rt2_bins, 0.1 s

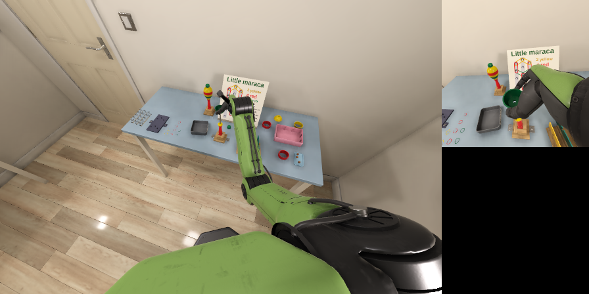R 675 -133 232, 41 49 -77, 76 -65 0, 30, tips 15 16 124, 15 77 125, 6 45 63, -10 43 56. Base. Head -12 55. Camera 121 -15 713, 56 -12 -82, -21 -98 0

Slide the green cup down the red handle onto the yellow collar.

0 128 128 127 128 128 128 216 128 128 128 128 128 128 128 128 128 128 128 128 128 128 128 128 128
